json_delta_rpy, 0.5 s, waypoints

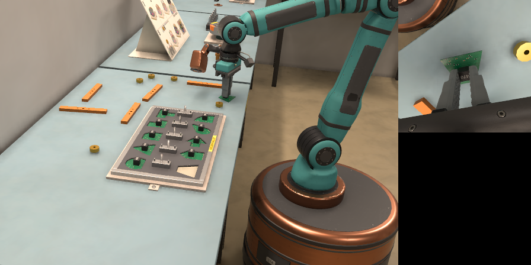R 438 87 21, 0 0 -100, 41 91 0, 15. Camera 462 1683 647, 4 -90 -44, -100 -7 6

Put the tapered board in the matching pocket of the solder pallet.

{"arm": {"position": {"x": 2.9, "y": 12.9, "z": 20.7}, "rotation": {"roll": 0.0, "pitch": -0.1, "yaw": 0.0}, "grip": 0.00}}
